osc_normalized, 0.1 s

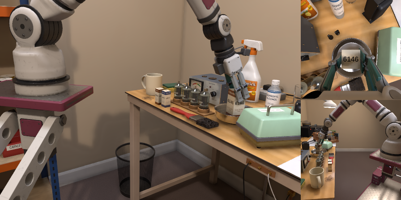R 492 -622 100, 19 -38 -90, -89 -46 0, 43. Camera -411 -498 333, 94 19 -29, 21 -98 2

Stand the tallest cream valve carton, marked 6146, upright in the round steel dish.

[0.001, 0.004, 0.000, 0.000, 0.000, -0.007, -0.14]
